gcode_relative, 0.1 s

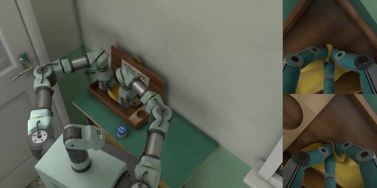R 535 129 42, 5 -1 -100, -1 100 -1, 6, tips 0 -3 147, 10 9 148, -14 8 142. L 578 299 42, 5 -2 -100, 49 87 1, 4, tips 0 8 147, 10 -5 146, -8 -6 145. Base. Camera -295 -426 1369, 54 31 -78, 49 -87 -1

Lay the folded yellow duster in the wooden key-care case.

T1 G91 G1 X-0.9 Y0.2 Z-1.6 A0.1 B0.3 C0.0 S7.8
T2 G91 G1 X-1.0 Y0.5 Z-1.8 A0.1 B0.3 C0.0 S0.0
